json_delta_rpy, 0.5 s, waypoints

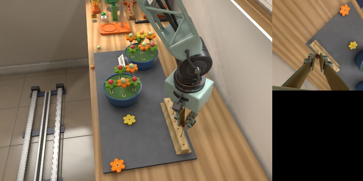R 805 145 938, 13 11 -99, -64 77 0, 18. Camera 534 -356 1648, 12 69 -71, 99 -17 1

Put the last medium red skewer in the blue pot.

{"arm": {"position": {"x": -0.5, "y": 0.9, "z": 25.0}, "grip": 0.08}}
